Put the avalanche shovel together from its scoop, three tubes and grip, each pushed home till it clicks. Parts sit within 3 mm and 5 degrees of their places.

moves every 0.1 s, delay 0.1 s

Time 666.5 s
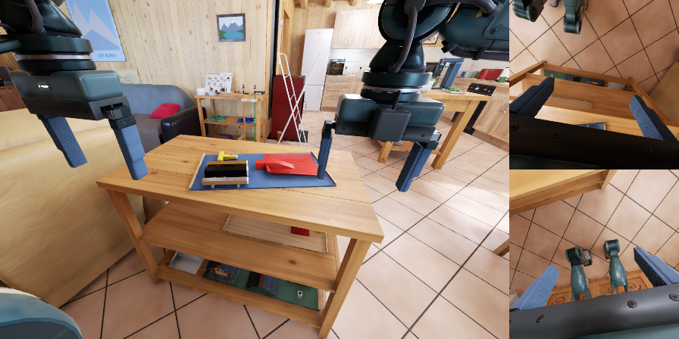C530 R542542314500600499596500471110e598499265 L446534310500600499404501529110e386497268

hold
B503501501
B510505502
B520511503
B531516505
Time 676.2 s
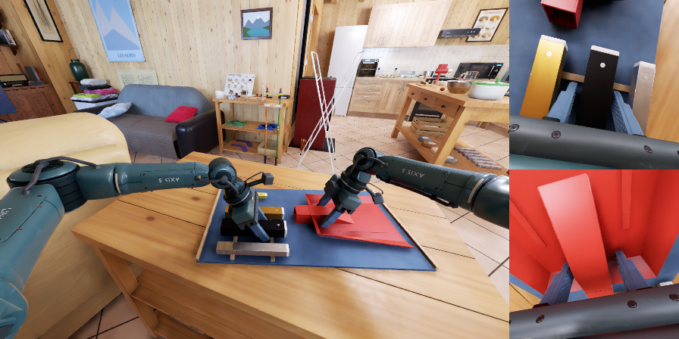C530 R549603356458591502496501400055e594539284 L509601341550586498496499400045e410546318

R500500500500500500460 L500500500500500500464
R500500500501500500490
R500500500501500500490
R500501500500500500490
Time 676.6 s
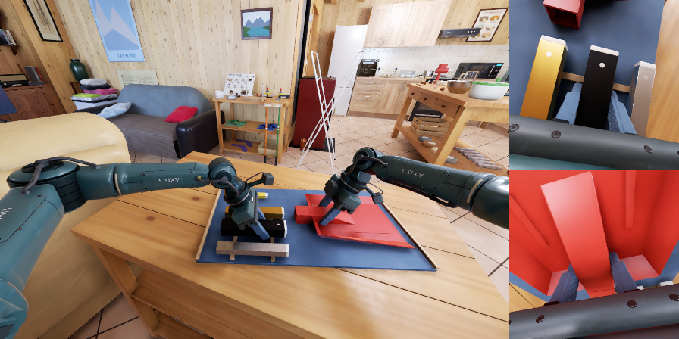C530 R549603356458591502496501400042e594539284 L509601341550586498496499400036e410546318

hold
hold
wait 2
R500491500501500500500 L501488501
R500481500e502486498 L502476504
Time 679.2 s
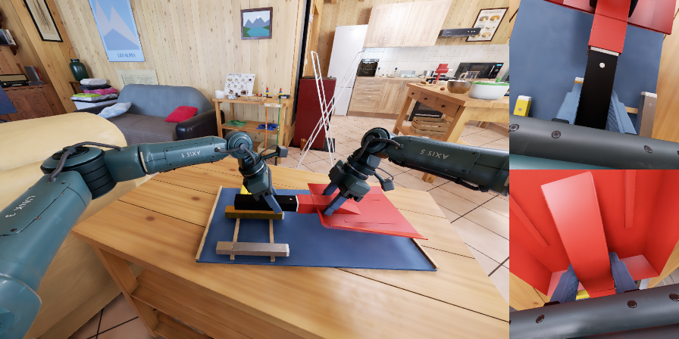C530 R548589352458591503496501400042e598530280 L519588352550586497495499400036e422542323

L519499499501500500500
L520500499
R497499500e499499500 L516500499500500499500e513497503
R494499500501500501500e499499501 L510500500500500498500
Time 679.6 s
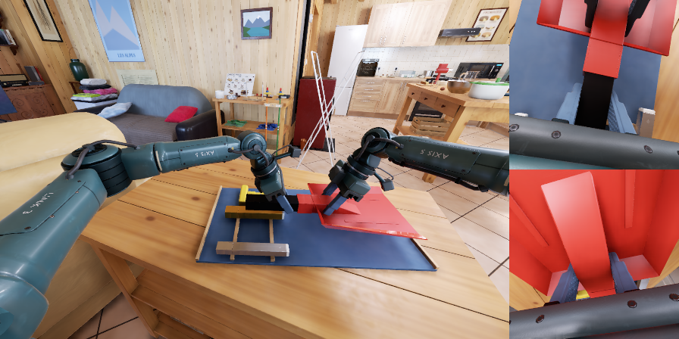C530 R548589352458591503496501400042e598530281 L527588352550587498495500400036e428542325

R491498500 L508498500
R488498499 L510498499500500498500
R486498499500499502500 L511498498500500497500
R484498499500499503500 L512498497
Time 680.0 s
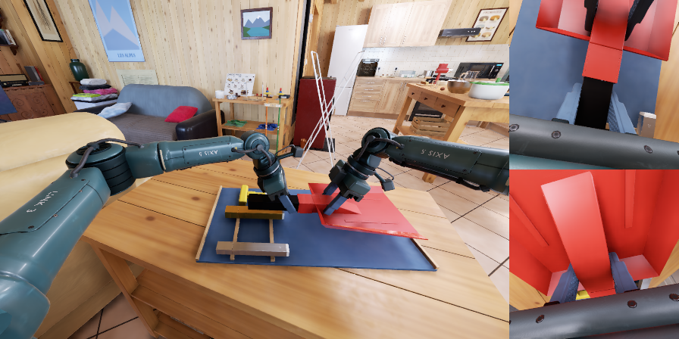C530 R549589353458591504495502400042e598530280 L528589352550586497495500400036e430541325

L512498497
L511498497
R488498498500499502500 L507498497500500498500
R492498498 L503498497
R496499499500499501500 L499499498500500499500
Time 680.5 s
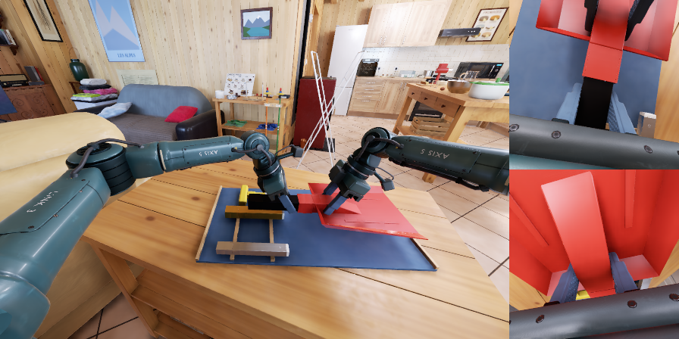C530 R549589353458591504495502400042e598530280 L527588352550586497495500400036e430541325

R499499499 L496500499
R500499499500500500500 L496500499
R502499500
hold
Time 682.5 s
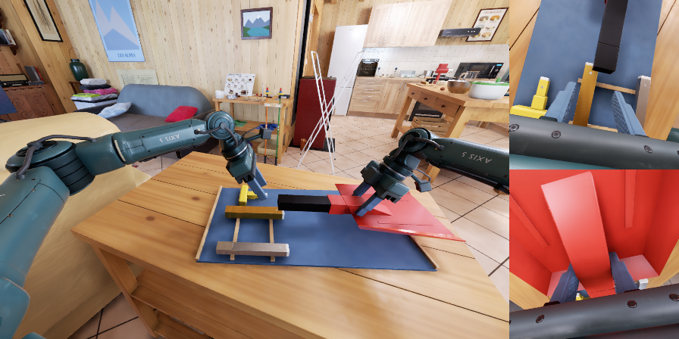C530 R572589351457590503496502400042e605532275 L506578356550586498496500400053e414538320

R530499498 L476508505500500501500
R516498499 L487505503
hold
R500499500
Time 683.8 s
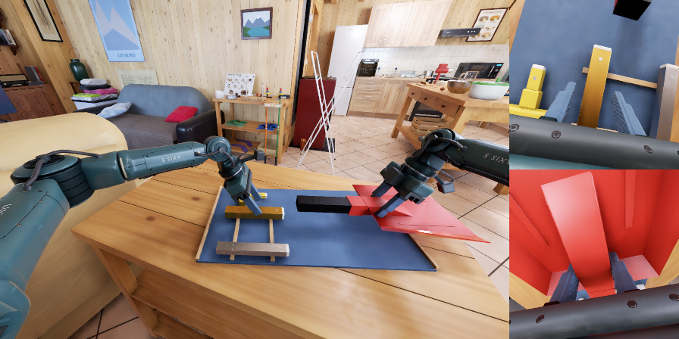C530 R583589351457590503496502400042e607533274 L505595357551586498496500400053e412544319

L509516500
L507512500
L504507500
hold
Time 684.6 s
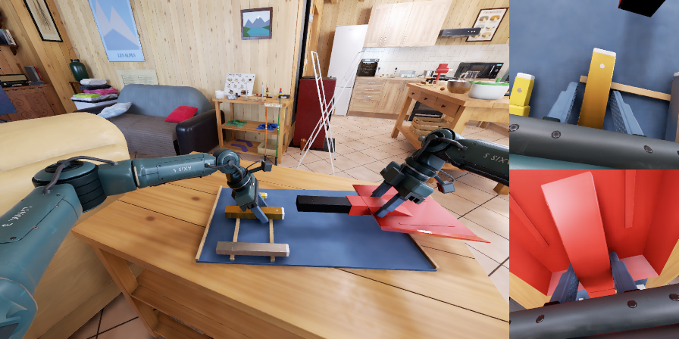C530 R583589351457590503496502400042e607533274 L510601357551586499496501400044e416548320

L499500500500500500461
L500500500
hold
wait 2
L500488499
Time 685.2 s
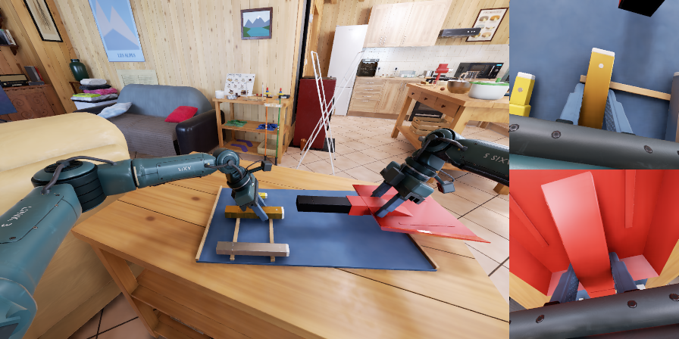C530 R583589351457590503496502400042e607533274 L509601357551586499496501400030e416548320

L501476499
L504467496500500501500
L507467490500501502500
L511476486500501502500
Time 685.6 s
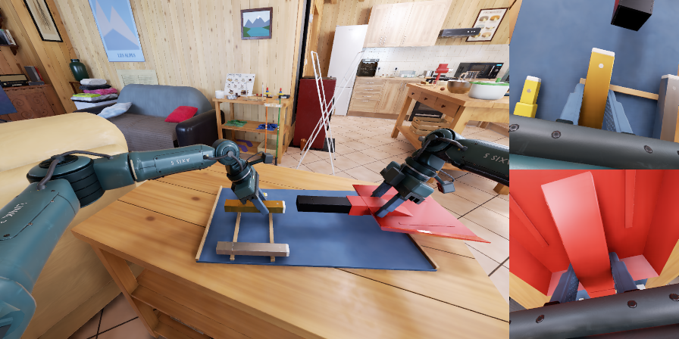C530 R583589351457590503496502400042e607533274 L510593357551586499496501400030e416544321

L512488486
L507496491
hold
L500499500
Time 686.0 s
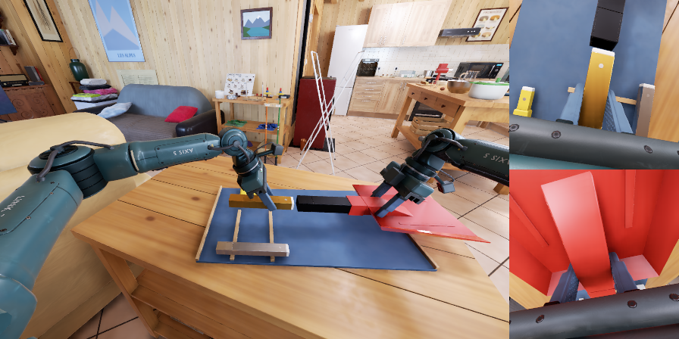C530 R583589351457590503496502400042e607533274 L514586351549587498495501400030e418541321

hold
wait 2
L504501501
L508502502e506498502
L509502501e508498503
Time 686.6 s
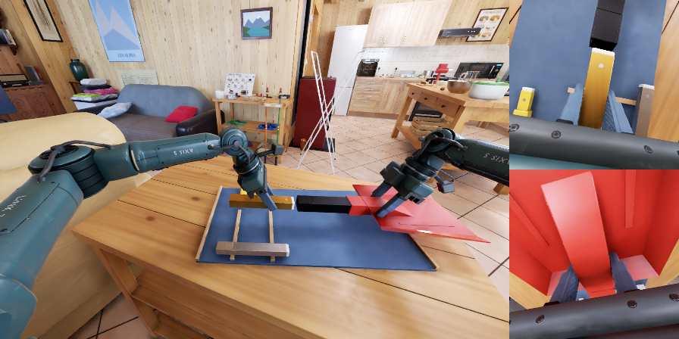C530 R583589351457590503496502400042e607533274 L515586352549587498495501400030e419541322

L510500500500500499500e507498502
L513499499
R500498500 L516499500
L519499499
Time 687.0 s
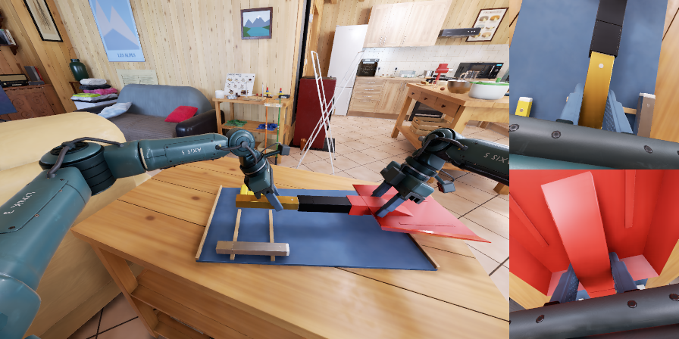C530 R583589351457590503496501400042e607533274 L519586352550587498495500400030e423539323

L520500499
R497499500 L516500499
R494499500500500501500 L510500499500500499500
R491498500 L508499499
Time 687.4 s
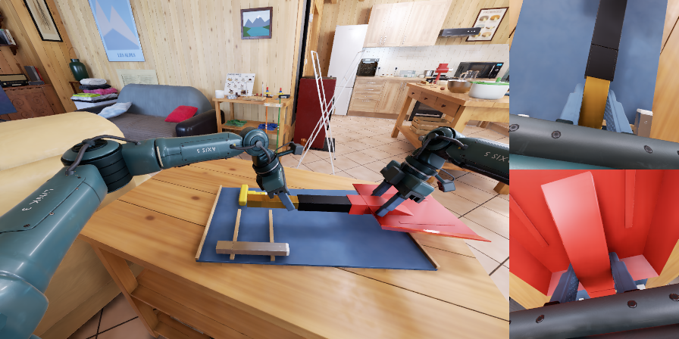C530 R583588351458591503495502400042e607533274 L527586352549587498495500400030e430539325

R488498501500499502500 L510498499500500498500
R486498501500499503500 L512498498500500497500
R483498500 L512498497
L512498497
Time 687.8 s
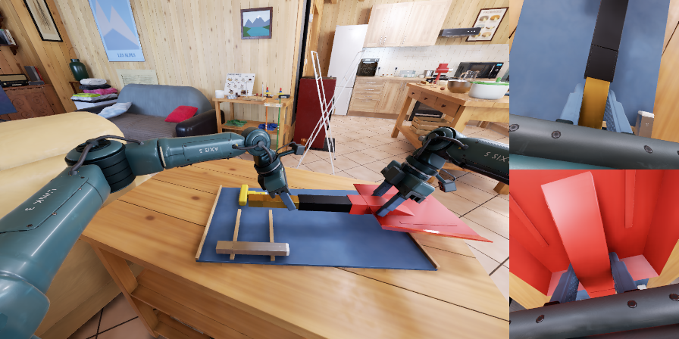C530 R584588351458591504495501400042e607533274 L528587352549587498495500400030e431540325

L511498497
R488498501 L508498497501500498500
R492498501500498502500 L503498497
R495498500500499501500 L499498497501500499500
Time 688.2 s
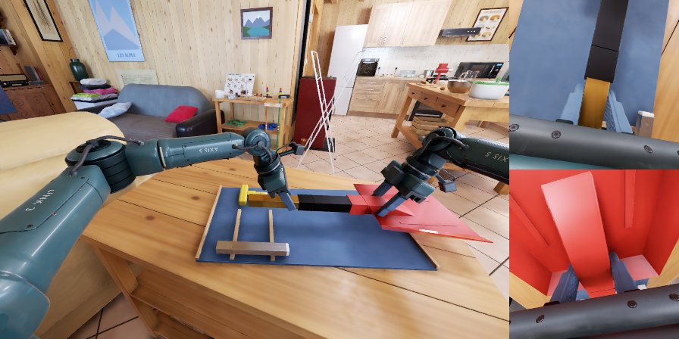C530 R584588351458591504495501400042e607533274 L527587352549587498495500400030e430540325

R499499499 L496499498
L497499499500501500500
L497500500
R502499500500500500500
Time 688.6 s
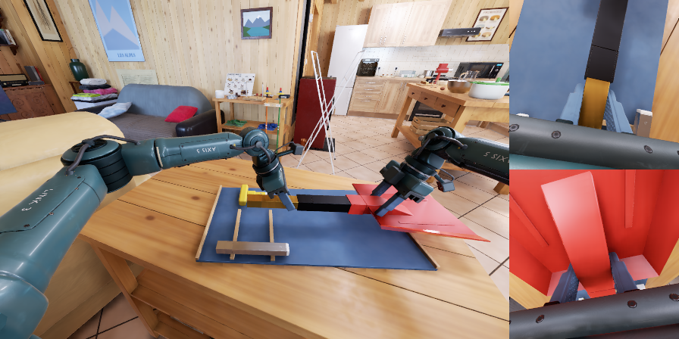C530 R583588351457590503496502400042e607533274 L527586352549587498495500400030e429539325

hold
hold
L499500500
L501500500500501500518
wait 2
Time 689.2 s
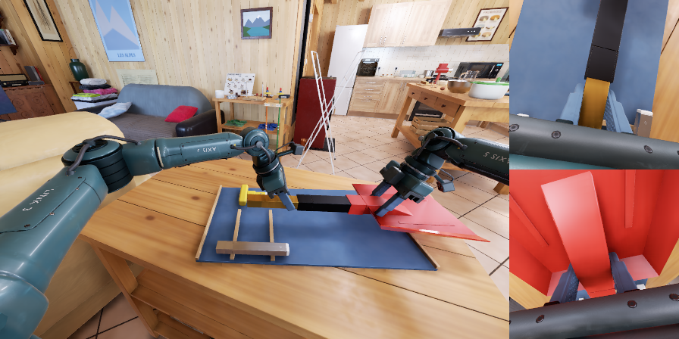C530 R583588351458590503496502400042e607533274 L527586352549587498495500400032e430539325

hold
L498497500
L492486500
L484473499
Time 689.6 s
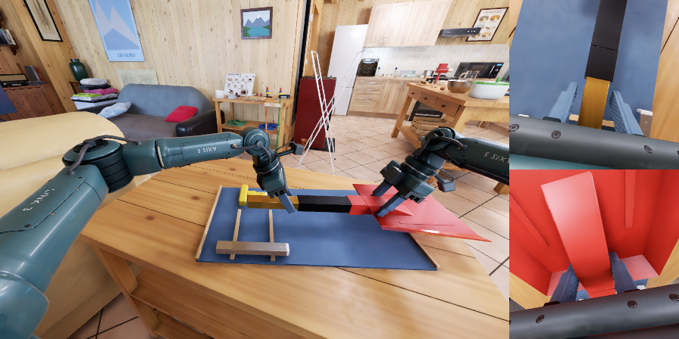C530 R583588351458591503496502400042e607533274 L527586352549587498495500400048e429539325

R500497500500500501500 L474468493
L468472484500500499500
L466489472
L466505464
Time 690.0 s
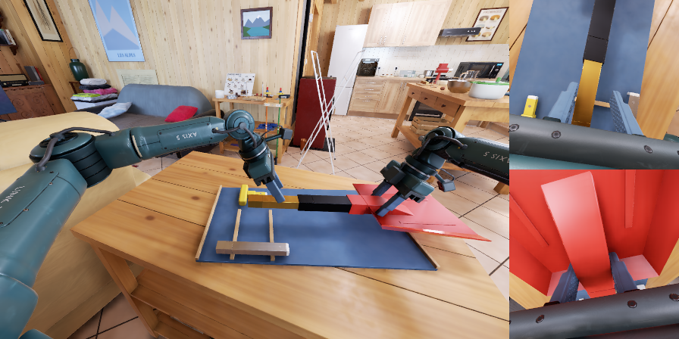C530 R583588351458591503496501400042e607533274 L516574349550587498495501400048e420535322

L466513460e460503479
L468514460499499500500
L472512465
R500499499 L478510473
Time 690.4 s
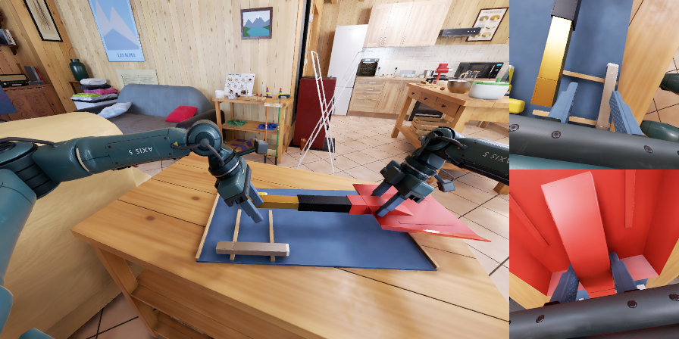C530 R583589351458591503496501400042e607533274 L502578333550587499496501400048e402537313

L488505486
R500498500 L496502495
L500500499
hold
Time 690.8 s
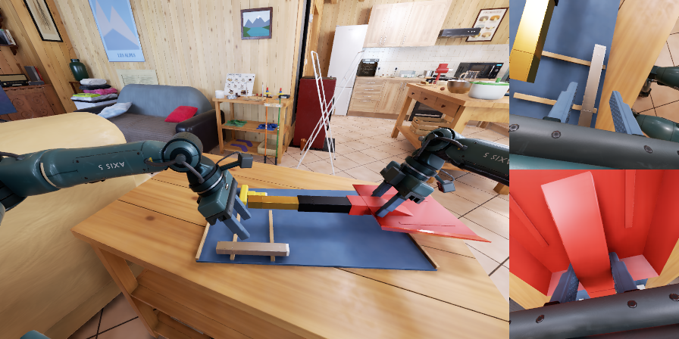C530 R583589351458591503496501400042e607533274 L496581325550587498496500400048e396538308

hold
hold
R500498499
hold
R500497499 L500499500
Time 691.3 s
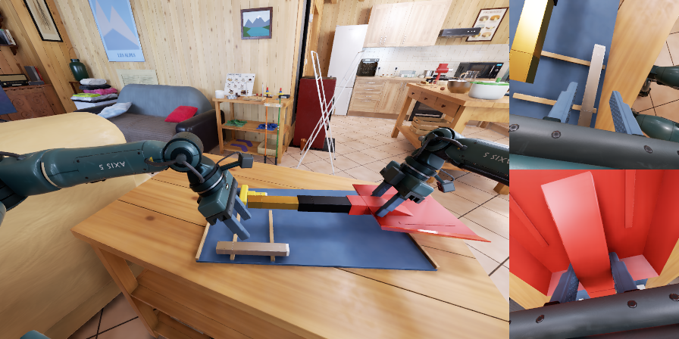C530 R583589351458591503496501400042e607533274 L496581325550587498496500400048e396538308

hold
hold
hold
L506513500
L513526500
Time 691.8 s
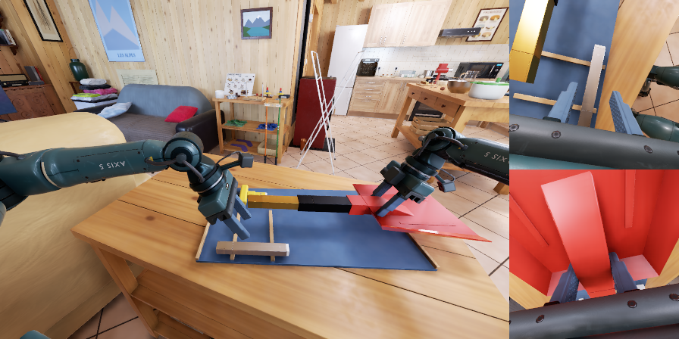C530 R583588351458591503496501400042e607533274 L496580325550587498496500400048e396538308

L517532500
L518532499499500499500
L515529499e512508509
L512523500
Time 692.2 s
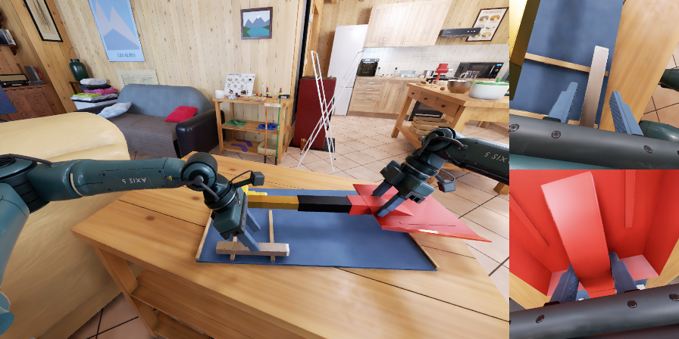C530 R583588351458591503496501400042e607533274 L503593325550586497496499400048e401543312

L509517500501500500500
L506513500
L503506500
hold
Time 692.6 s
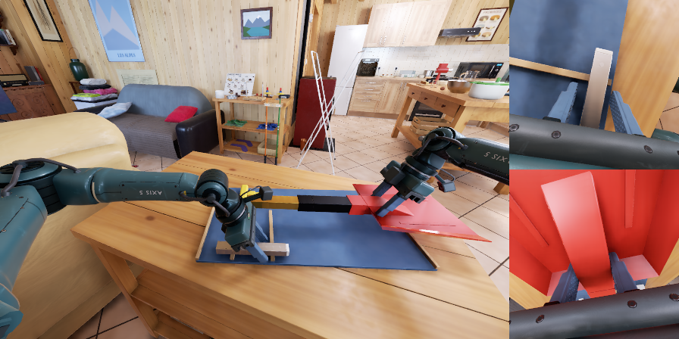C530 R583588351458591503496501400042e607533274 L507601325550586497496499400048e405545315

L500500499
L500500499500500500460
L500500499500500500460
L500500500500500500460
hold
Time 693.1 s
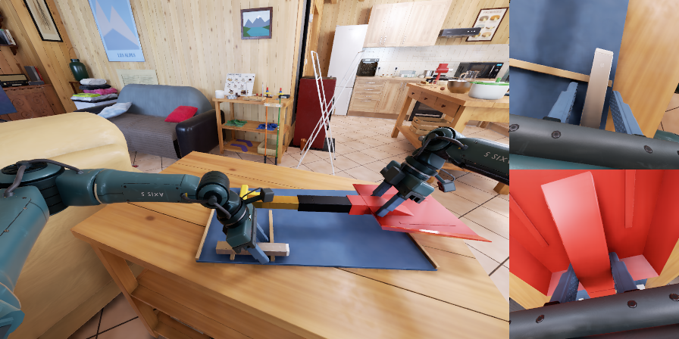C530 R583588351458591503496501400042e607533274 L507602325551586497496499400048e406545315

L500500500500500500460
L500499499500500500464
hold
hold
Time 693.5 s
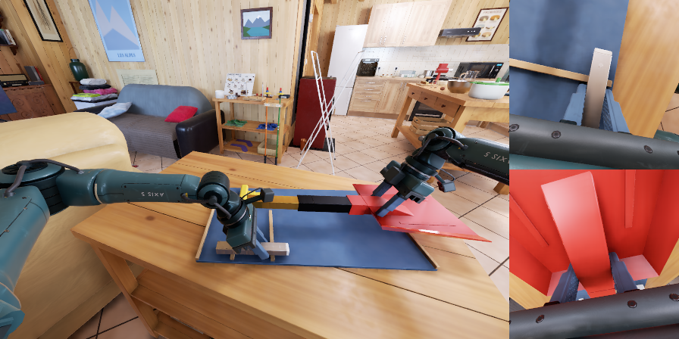C530 R583588351458591503496501400042e607533274 L507602325550586497496499400024e406545315

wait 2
L497488501
L492476501
L482469504
R500498500500500501500 L471469508
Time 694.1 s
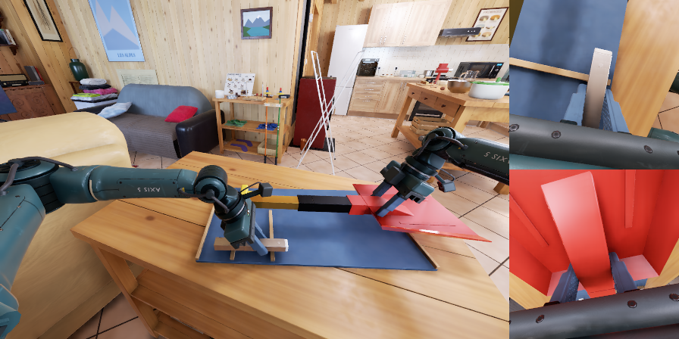C530 R583588351458591503496501400042e607533274 L506597325551586497496499400024e404544314

L459477513500501501500
L452487517
L452494523501501501500
L458497529
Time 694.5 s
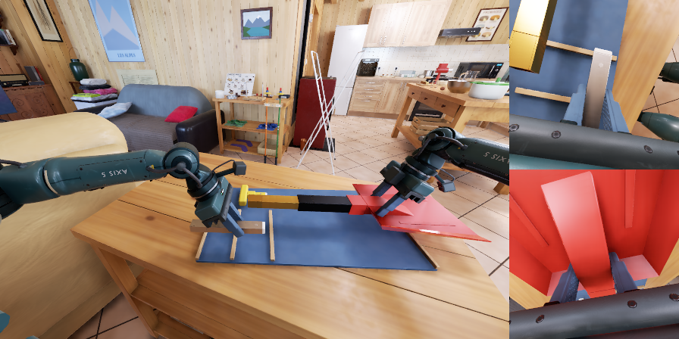C530 R583588351458590503496501400042e607533274 L490587331550587497495500400024e392541305

L472499537e497498496
L487500541500500501500e510498510
L498500537e516497516
R500499499 L502500527
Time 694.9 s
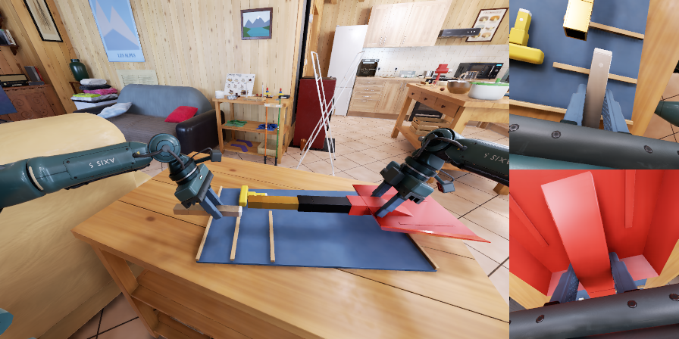C530 R583589351458591503496501400042e607533274 L478587346549587498494501400024e390541302

L502498515501500500500
L501499504
hold
hold
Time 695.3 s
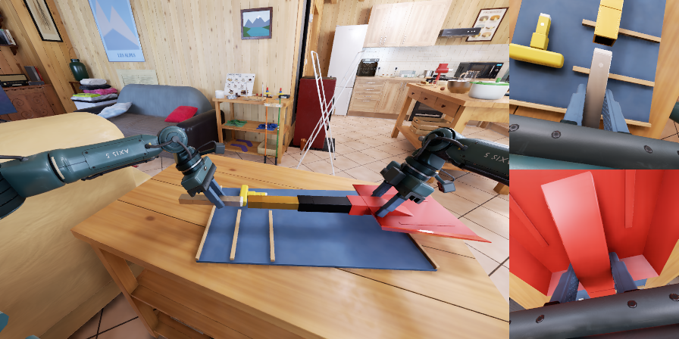C530 R583589351458591503496501400042e607533274 L478586354549587498494501400024e394541306

L506500500
L511500500
L512500500501500500500
L511499500
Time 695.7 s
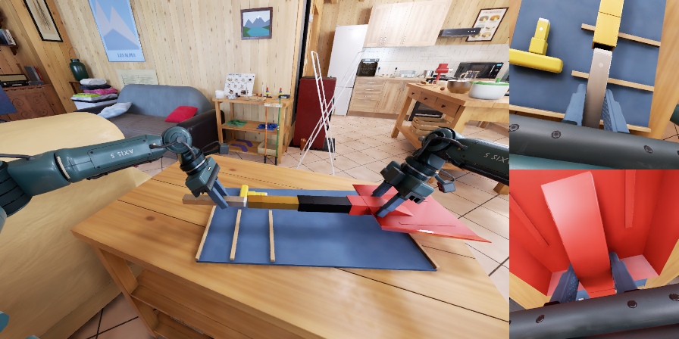C530 R583589351458591503496501400042e607533274 L481586353549587498494501400024e395541307

L513499499
L516499499
L519500499
R499498500 L520500499
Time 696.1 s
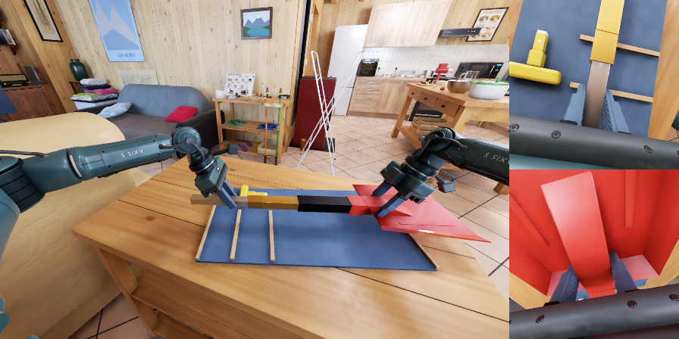C530 R583589351458591503496501400042e607533274 L487586353549587498494501400024e398541310

R497498500 L516500500500500499500
R494498500500500502500 L510499500500500498500
R490498500500500503500 L509498499
R486498500 L511498498
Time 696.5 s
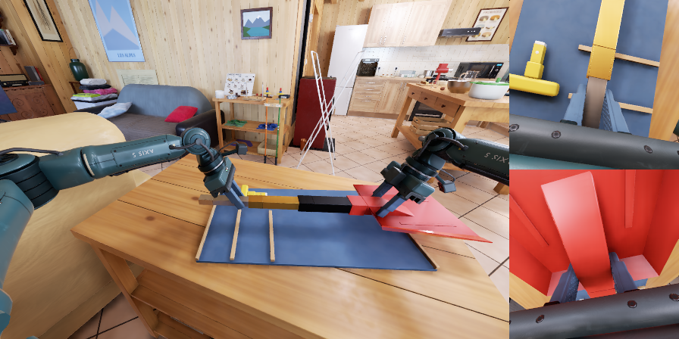C530 R584589351458591503495501400042e607533274 L492587353549587498494501400024e402541313

R484497501501499504500 L513498498500500497500
R482497501 L514498497
R482497501500499504500 L514498497
L513498497
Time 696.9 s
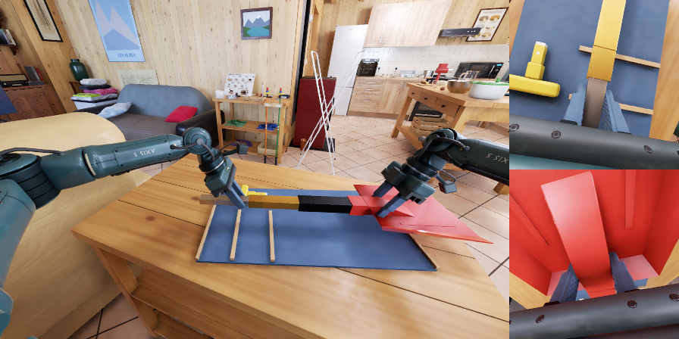C530 R584589350458591504495501400042e608533273 L492587354549587499495501400024e402541313

R486498501500499503500 L508498497
R490498501500499502500 L504499497501501498500
R495498501 L500499497501501499500
R498499500500499501500 L497499498
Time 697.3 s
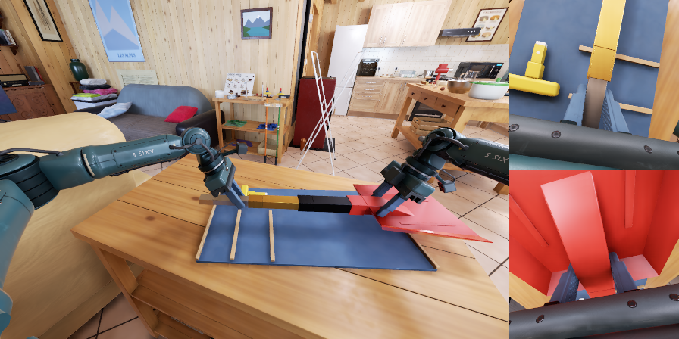C530 R583588351458590503495501400042e608533274 L492587354549587499495501400024e402541313

L496499499500501500500
R501499499
hold
hold
R502507501500500500500 L500511501500501499500
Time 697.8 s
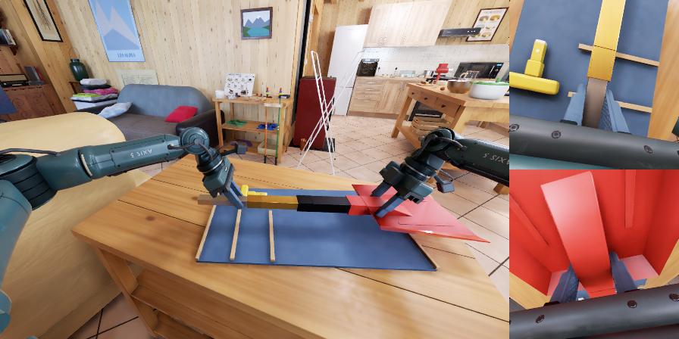C530 R583589351457590503496501400042e607533274 L491586353549587499495501400024e401541312

R502515502500500499500 L502522502500501498500
R502519502499500499500 L502526502
R501517501499500499500 L500523501500501498500
R500514500 L500519499
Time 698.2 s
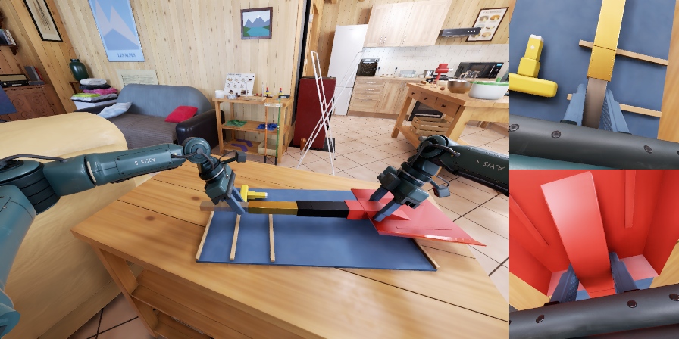C530 R583594351459591503496501400042e606536275 L492594354551586498495501400024e402544312

R500511500 L499515499500501499500
R500507500 L500510500
R500505500 L500507499500501500524
R500503500 L500504499e501497501
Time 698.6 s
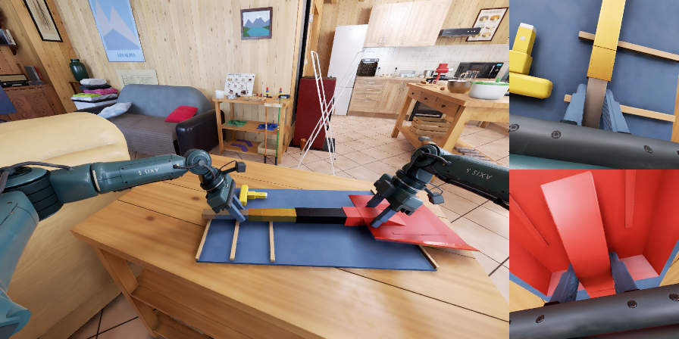C530 R583600352460592502496501400042e606539276 L492601354552586498495501400024e402547312

hold
hold
hold
hold
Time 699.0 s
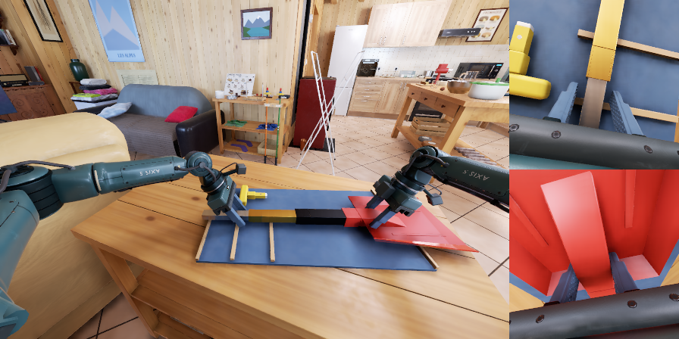C530 R584601352460592502496500400042e605539276 L492602354552586498495501400048e402546313

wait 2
L491486500
L483472502
L481463508500500505500
L488463516500500510500
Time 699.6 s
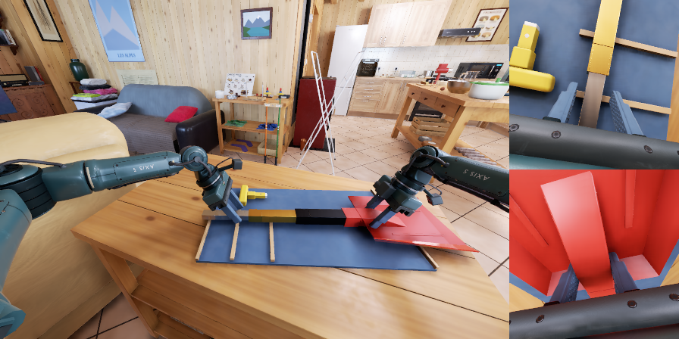C530 R584601352460591502496500400042e605539276 L489596354552586498495501400048e400544311

L501471528501500515500
L512482537501500517500
L519488540500499519500
L519488540501499519500
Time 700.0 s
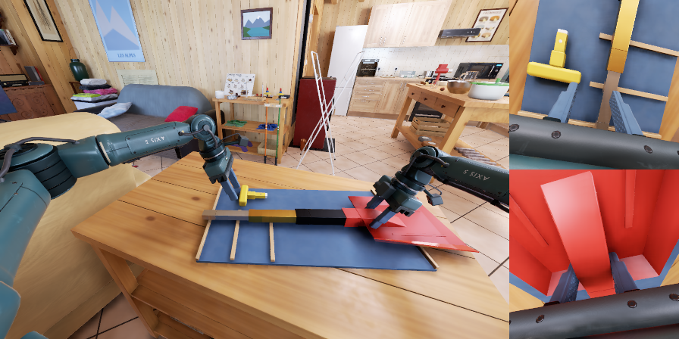C530 R584601352460591502496500400042e605539276 L488584365534594498494500400048e411537318

L517488535501500516500
L513491528501500513500
L508495517501499508500
R500500500501500500500
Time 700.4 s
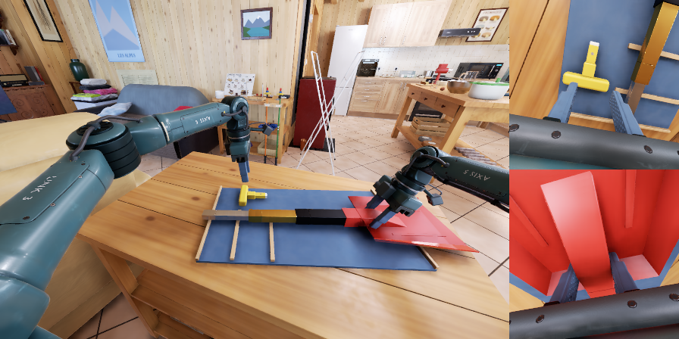C530 R584601352459591502496500400042e605539276 L495580380511599499495499400048e438531326

hold
hold
hold
hold
L502514501
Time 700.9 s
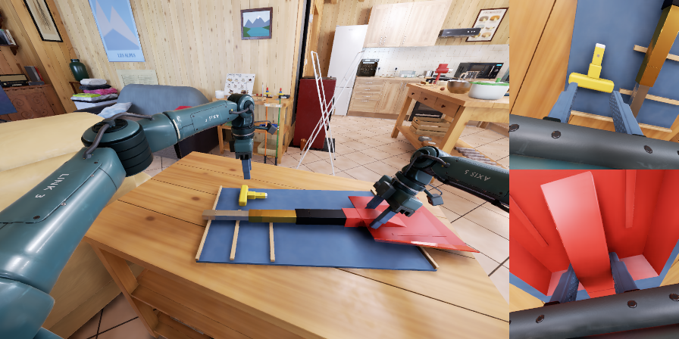C530 R584601351459591502496500400042e605539276 L496579382508600499496500400048e441531326

L503529501
L504537501
L505537500501500499500
L504533500
